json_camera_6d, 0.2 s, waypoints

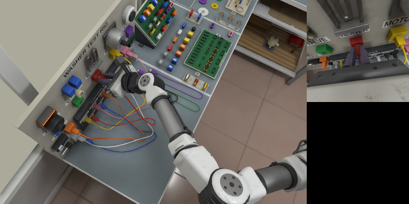R -177 -84 901, -77 -15 62, 47 -80 39, 16. Camera 1095, 9 -39 -92
{"arm": {"position": [-0.177, -0.084, 0.901], "rotation": [-0.440, -0.588, -0.679, 0.468, -0.795, 0.385], "gripper": 0.016}}

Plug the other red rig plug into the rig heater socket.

{"arm": {"position": [-0.185, -0.088, 0.903], "rotation": [-0.432, -0.586, -0.686, 0.468, -0.796, 0.385], "gripper": 0.000}}
